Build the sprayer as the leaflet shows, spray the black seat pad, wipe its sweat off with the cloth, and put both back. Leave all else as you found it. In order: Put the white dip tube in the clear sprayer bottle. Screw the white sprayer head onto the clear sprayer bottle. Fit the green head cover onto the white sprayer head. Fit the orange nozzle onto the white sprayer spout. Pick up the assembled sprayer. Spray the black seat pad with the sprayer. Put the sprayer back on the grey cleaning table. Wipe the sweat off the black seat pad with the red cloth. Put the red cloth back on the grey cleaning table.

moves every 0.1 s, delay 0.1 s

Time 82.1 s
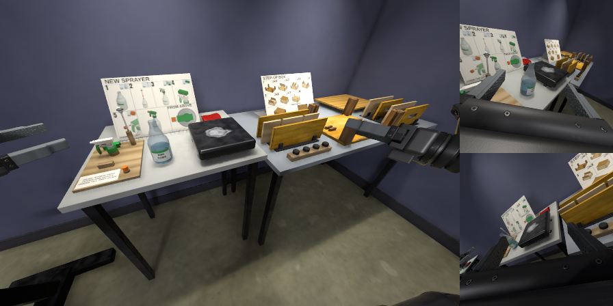C536 R580547342442507581575544550110e657568242 L404544328552507585585504448110e350591243

hold
R500499500 L500499500
R500495500e500496500 L500496500e500496500
R500491500e500491500 L500491500e500491500
R500487500e500486499 L500486500e500486500
R500483500e500482499 L500482500e500483500
R500478500e500479500 L500479500e500479500
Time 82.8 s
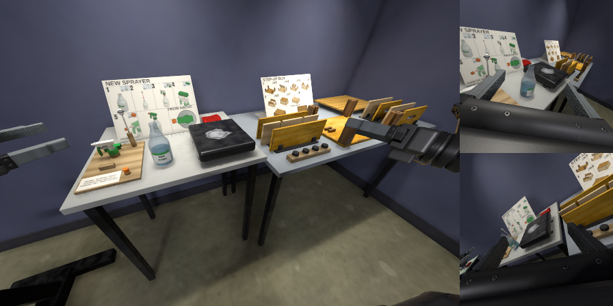C536 R580546342442507581575544550110e657567242 L404544328552507585585504448110e349590243

R500475500e500477501 L500475499e499476501
R500474500e500478502 L500474499e499475501
R500474500e500477502 L500474500e499474501
R500477500e500477500 L500477501e500477500
R500477500e500477499 L500477500e500477500
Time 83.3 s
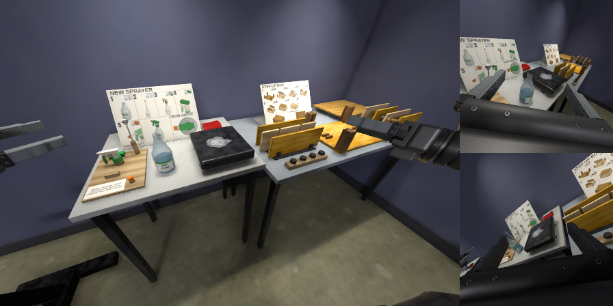C536 R580545342442507581575544550110e657566243 L404542328552507585585504448110e349588244

R500477499e500477499 L500477500e500477500
R500477499e500477500 L500477500e500477500
R500478500e500478500 L500478500e500478500
R500478500e500478500 L500479500e500479500
R500480500e500479500 L500480500e500480500
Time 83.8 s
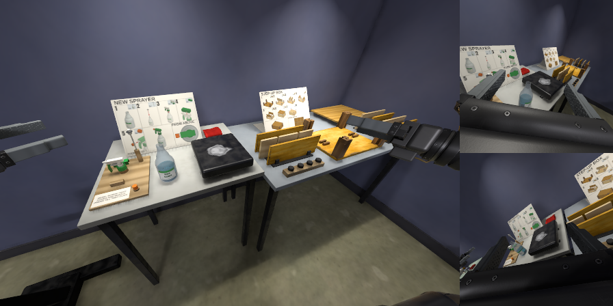C536 R580545342442507581575544550110e657566242 L404542328552507585585504448110e349588244

R500480500e500480500 L500480500e500480500
R500480500e500480500 L500480499e500480499
R500480500e500480500 L500480499e500480499
R500480500e500480500 L500480500e500480500
R500480500e500480500 L500480500e500480500
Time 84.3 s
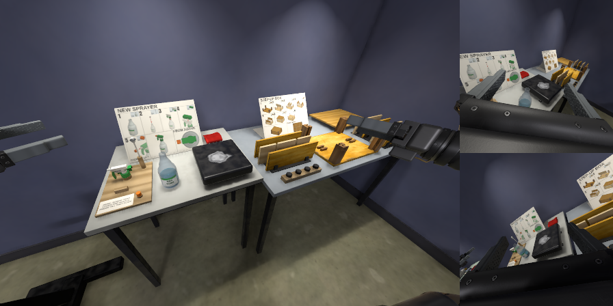C536 R580545342442507581575544550110e657566242 L404542328552507585585504448110e349588244

R500481500e500480500 L500480500e500481500
R500481500e500481499 L500481500e500481500
R500481500e500481500 L500481500e501482500
R500478500e500479500 L500479500e500479500
R500478500e500479500 L500478500e500478500
